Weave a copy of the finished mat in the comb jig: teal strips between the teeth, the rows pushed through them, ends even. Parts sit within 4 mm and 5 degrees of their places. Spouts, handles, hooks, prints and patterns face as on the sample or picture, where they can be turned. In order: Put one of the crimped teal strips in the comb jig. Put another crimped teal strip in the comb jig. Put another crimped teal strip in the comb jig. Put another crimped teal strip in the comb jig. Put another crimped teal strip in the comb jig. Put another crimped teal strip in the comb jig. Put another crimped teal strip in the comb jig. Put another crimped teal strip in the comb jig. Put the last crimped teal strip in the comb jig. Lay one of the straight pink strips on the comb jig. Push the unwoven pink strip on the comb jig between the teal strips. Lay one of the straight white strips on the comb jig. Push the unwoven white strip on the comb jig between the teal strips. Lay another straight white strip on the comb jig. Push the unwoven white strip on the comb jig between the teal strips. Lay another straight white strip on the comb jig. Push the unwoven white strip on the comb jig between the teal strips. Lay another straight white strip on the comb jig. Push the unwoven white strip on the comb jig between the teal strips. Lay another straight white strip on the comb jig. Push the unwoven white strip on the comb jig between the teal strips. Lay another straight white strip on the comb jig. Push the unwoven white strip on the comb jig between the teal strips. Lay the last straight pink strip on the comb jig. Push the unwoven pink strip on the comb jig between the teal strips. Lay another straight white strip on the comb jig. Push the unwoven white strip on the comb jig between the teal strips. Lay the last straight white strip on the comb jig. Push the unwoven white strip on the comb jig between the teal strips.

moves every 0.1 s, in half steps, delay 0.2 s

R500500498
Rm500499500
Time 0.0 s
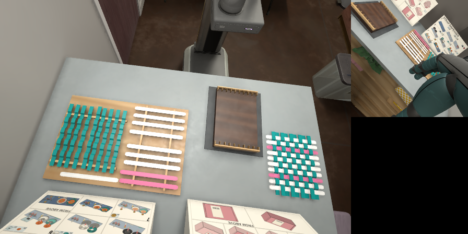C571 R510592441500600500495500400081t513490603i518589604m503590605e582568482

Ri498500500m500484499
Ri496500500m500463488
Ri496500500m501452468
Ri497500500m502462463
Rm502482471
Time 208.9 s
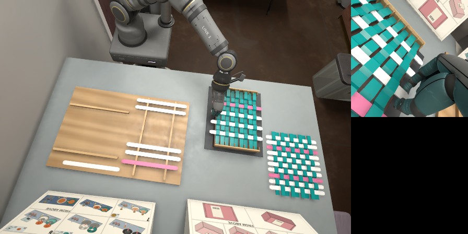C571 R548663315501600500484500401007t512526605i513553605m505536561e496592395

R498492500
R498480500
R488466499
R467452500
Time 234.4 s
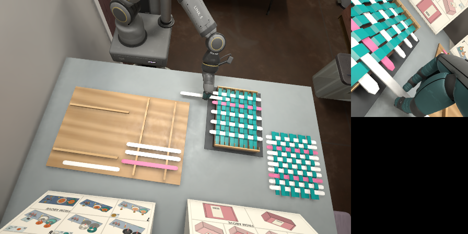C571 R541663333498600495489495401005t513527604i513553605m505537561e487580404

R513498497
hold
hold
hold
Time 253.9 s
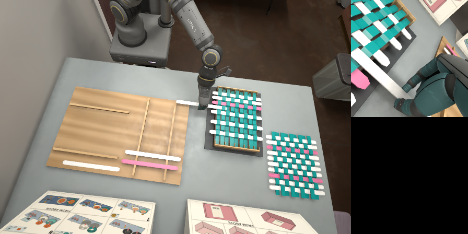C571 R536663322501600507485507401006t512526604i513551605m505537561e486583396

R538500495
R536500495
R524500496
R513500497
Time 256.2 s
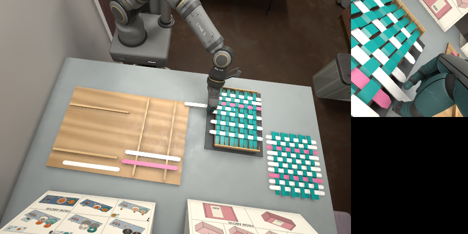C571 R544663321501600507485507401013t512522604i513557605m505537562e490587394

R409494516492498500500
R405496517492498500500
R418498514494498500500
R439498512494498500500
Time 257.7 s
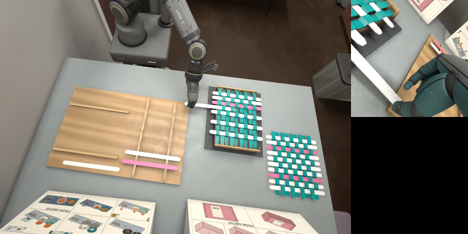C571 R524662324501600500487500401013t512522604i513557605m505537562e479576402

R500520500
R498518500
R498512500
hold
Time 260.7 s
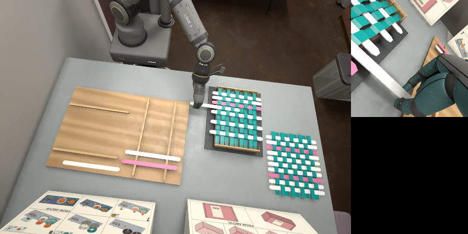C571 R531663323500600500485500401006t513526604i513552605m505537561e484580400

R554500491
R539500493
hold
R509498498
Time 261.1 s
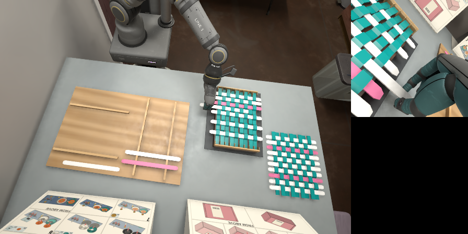C571 R541663321499600500484500401006t513526604i513552605m505537561e490585397

R502498499
hold
hold
hold
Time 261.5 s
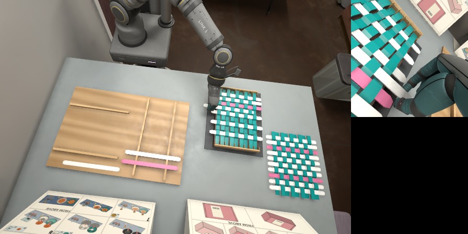C571 R544663321500600500484500401006t513526604i513552605m505537561e491587396

Ri500499500
Rt500501500
Rt500499500i500501500
Rt500498500i500501500
Rt500497500i500502500
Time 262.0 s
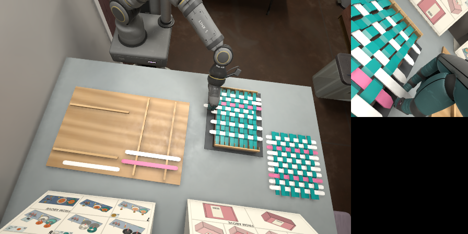C571 R545663321500600500485500401006t513526604i513552605m505537561e491587396

Rt500497500i500503500
Rt500497500i500504500m500500501
Rt500497500i500504500
hold
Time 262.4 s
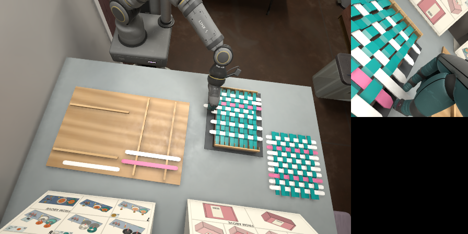C571 R545663321500600500485500401009t512524604i513554605m505537561e491587396

Rm500500501
R496500501
R483502502500492500500
R466504504500484498500
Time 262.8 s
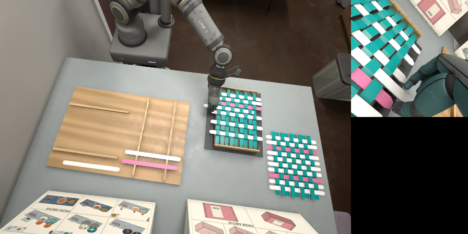C571 R545663321500600500485500401014t512521604i513557605m506537562e491587396

R450504510500484498500
R444506517
R452504527
R469502533
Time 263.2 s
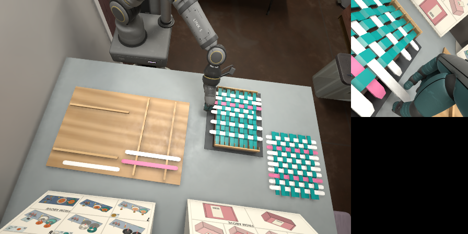C571 R541664321500600500490500400014t512521604i513557605m506537562e489584397

R489500528
R506500518
R521500507
R529498499
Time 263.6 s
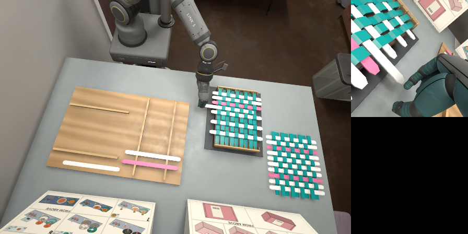C571 R535664326501600500492500400014t512521604i513557605m506537562e485580400

R536498495
R541496494
R537498493
R530498495
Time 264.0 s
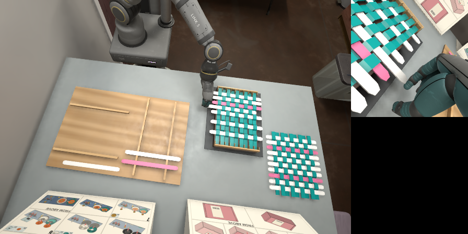C571 R539664327500600500492500400014t512521604i513557605m506537562e487581400

R519498497
hold
hold
hold
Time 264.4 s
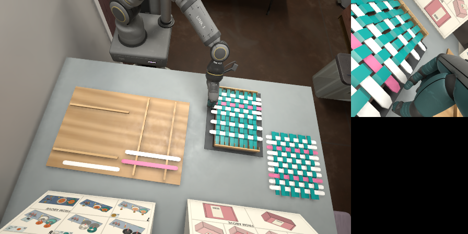C571 R545664326500600500492500400014t512521604i513557605m506537562e489584399

hold
R490490499t501501500i500499500
R482482499
R468466494t500501500
R456454485
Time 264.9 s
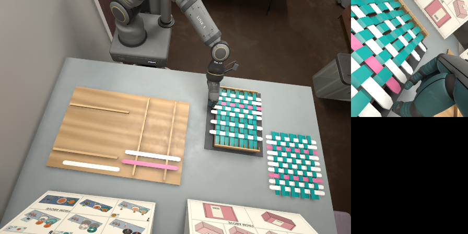C571 R545664326500600500492500400013t513521604i513557605m506537562e490584399

R438448462
R417450436
R399462409500502500500
R390474390
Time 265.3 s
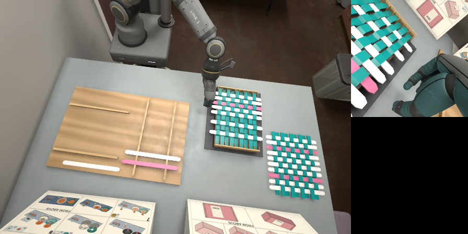C571 R538657323501600500492500400012t513522604i513557605m506537562e485581399

R386486378500504500500
R385494374
R386496372
R386498372500502500500
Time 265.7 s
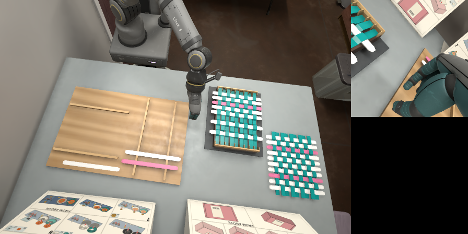C571 R524653309500600500491500400012t513522604i513557605m506537562e479580394

R385498374500502500500
R385500374500504500500
R387504375
R389510377
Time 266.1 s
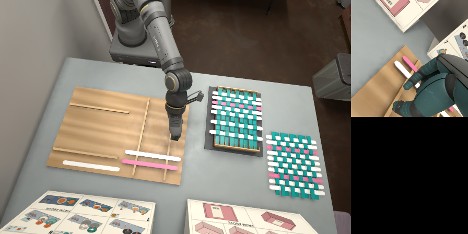C571 R507653289500600501490501401012t513522604i513557605m506537562e475584383

R402520391498502500500
R416530409
R441534438
R464532462
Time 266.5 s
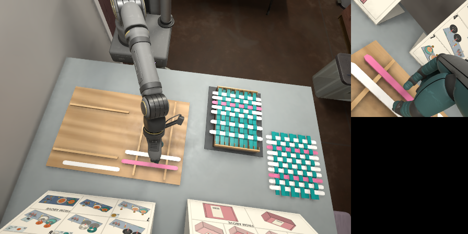C571 R489655268500600501488501401012t513522604i513557605m506537562e469595370

R482522481
hold
hold
hold
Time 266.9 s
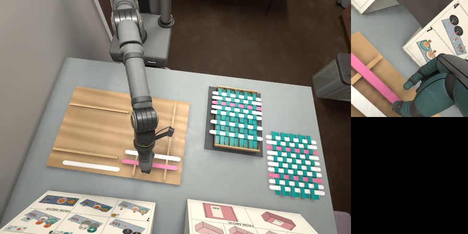C571 R483660261500600500488500401012t513522604i513557605m506537562e466604364

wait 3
R500498502
hold
hold
R500500502
hold
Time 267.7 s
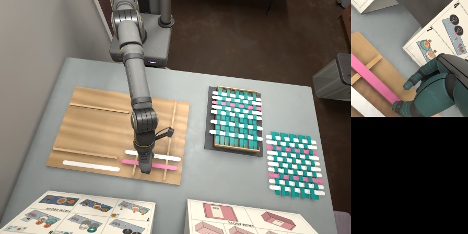C571 R483660261500600500488500401012t513522604i513557605m506537562e466605364

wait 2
R498506500500502500500
R496514499
R495526497
R495532497
R496530499
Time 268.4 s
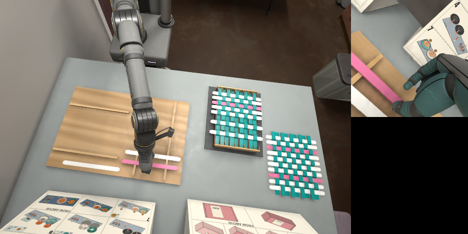C571 R483660261500600500487500401012t513522604i513557605m506537562e466605364

R498524500
hold
hold
hold
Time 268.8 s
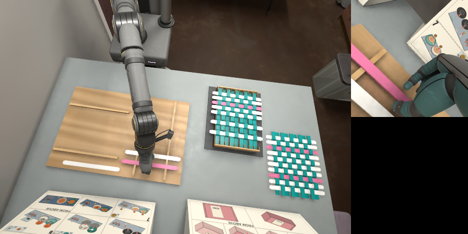C571 R483665261500600500487500401012t513522604i513557605m506537562e466606363

Rt500503500i500497500
Rt500505500i500495500
Ri500495500
Rt500504500i500495500
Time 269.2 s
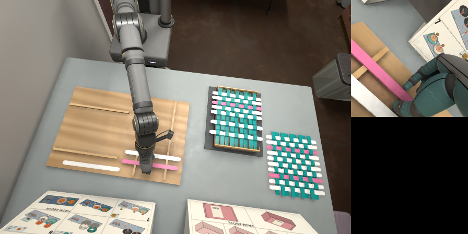C571 R483666261500600500487500401011t513523604i513556605m506537562e466607363

Rt500504500i500495500
Rt500501499i500498499
Rm500500499
R498494500
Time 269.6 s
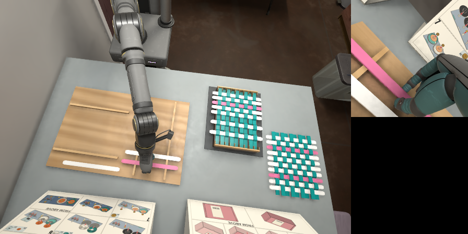C571 R483666261500600500487500401005t513526605i513552606m506537562e466607363

R498486500t500501500
R498474500
R498466501
R498464501
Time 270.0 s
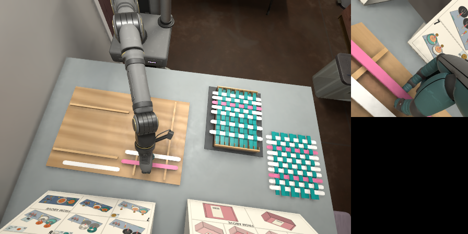C571 R483666261500600500487500401006t513526604i513551605m506537561e466606363

R500468502m500500499
R500476500
hold
hold
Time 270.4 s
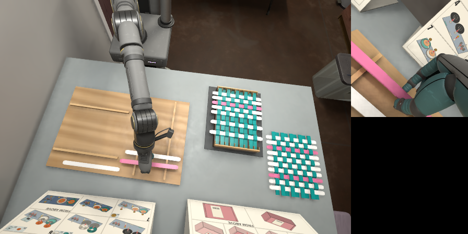C571 R483661261500600500487500401006t513525605i513551605m506537561e466605363

hold
hold
R501490504
R508480510
R526470529
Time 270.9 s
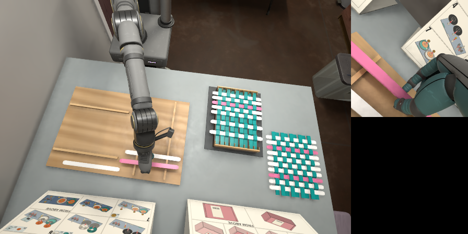C571 R483659261500600500487500401006t513525605i513551605m506537561e466605363

R546466553
R571468580500502500500
R592476602502502500500
R605486615
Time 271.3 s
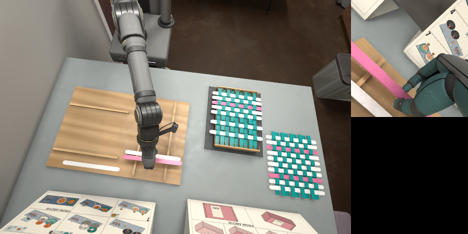C571 R487656265500600500487500401006t513525605i513551605m506537561e467600366

R610494621502502499500
R611504623502502499500
R608512620
R595526606
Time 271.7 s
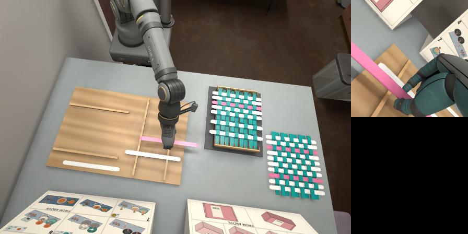C571 R503653283500600500486500401006t513525605i513551605m506537561e474589378

R579538586
R551544558
R529540534
R511528515
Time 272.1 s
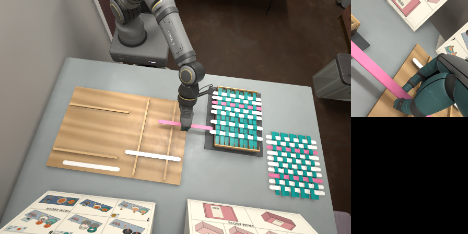C571 R518657299501600501486501401006t513525605i513551605m506537561e480584388

hold
hold
hold
hold
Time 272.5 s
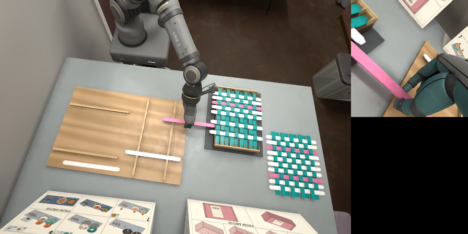C571 R521662302500600501485501401006t513525605i513551605m506537561e483584389

R500500498504502499500
R505504495509502498500
R514504495
R520504495
R524504496
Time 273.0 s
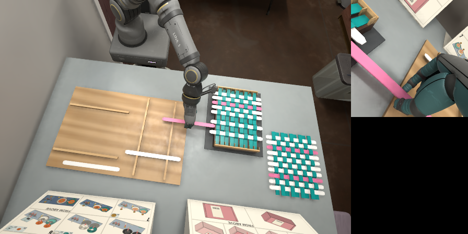C571 R521662302501600503485503401006t513525605i513551605m506537561e483585388

R524504496
R526504496
R526502496
R526498494
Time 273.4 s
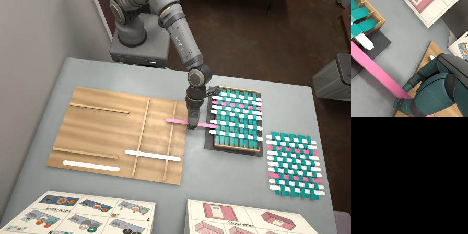C571 R525663301501600505485505401006t513525605i513551605m506537561e484587387

R526496494
R526496496
R528496497
R528498497
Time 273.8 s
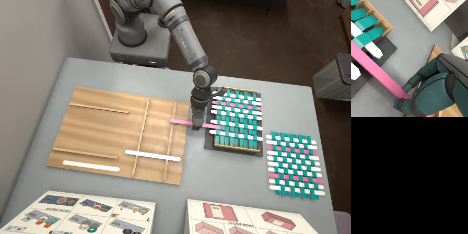C571 R529663301501600505485505401006t513525605i513551605m506537561e486590385

R528500497
R533498494
R537500493
R539498493
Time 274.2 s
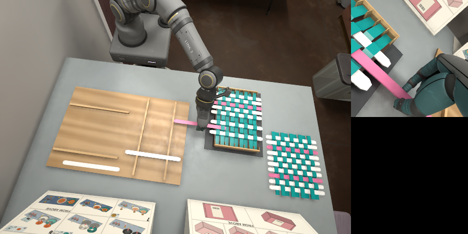C571 R533663300501600505485505401006t513525605i513551605m506537561e488593384

R536500495
R526498496
hold
hold
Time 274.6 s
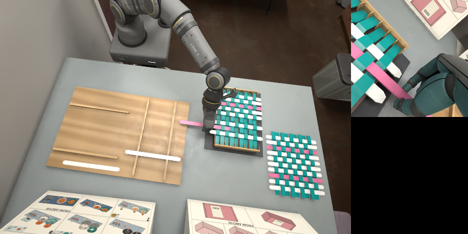C571 R539663299501600505485505401006t513525605i513551605m506537561e491597383

hold
R498500500
hold
hold
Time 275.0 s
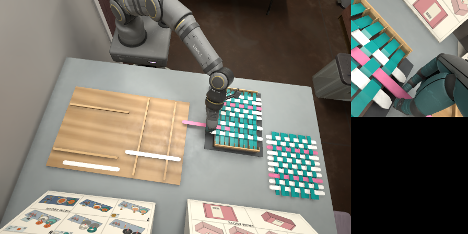C571 R541663299501600505485505401006t513525605i513551605m506537561e492599382

hold
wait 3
Rt500501500i500499500
Rt501500500i500499500
Rt500499500i500501500
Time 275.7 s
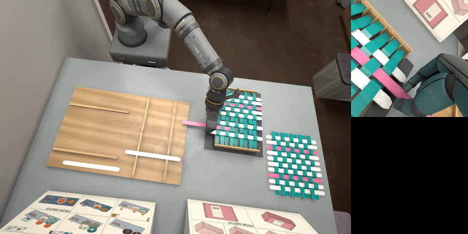C571 R541663299501600505485505401006t513525605i513551605m506537561e492599382

Rt500498500i500502500
Rt500497500i500503500
Rt500497500i500504500
Ri500504500m500500501
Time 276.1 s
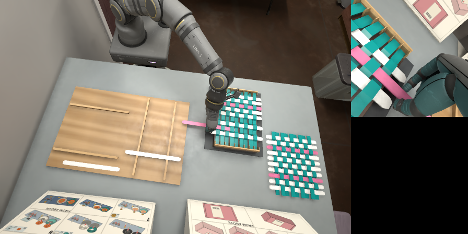C571 R541663299501600505485505401008t513524605i513552605m506537561e492599382

hold
hold
Rm500500501
R494496500
R485492500
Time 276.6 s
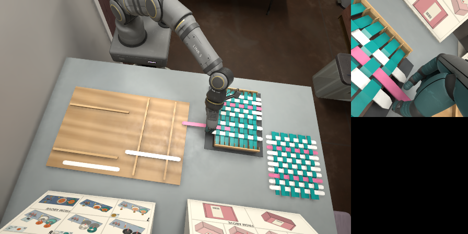C571 R541663299501600505485505401013t513522605i513557605m506537561e492599382

R466490504498498501500
R440490510496498501500
R418492514493498502500
R403494517493498502500
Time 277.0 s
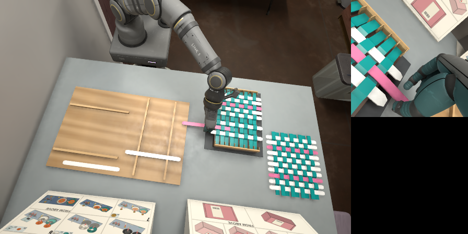C571 R539662299501600504485504401013t513522605i513557605m506537562e491597382

R409496516
R427498512496498501500
R451500508
hold
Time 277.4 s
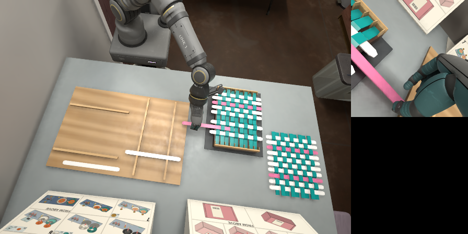C571 R525662301500600501486501401013t513522605i513557605m506537562e486588388

hold
hold
hold
hold
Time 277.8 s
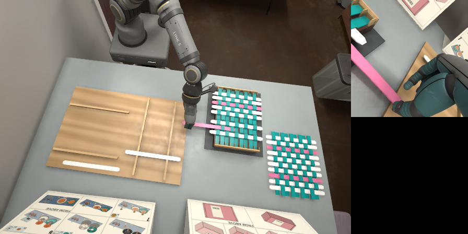C571 R521662302500600500487500401013t513522605i513557605m506537562e483584390

R500508500500502500500
R502518500500504500500
R502526500
R502526500
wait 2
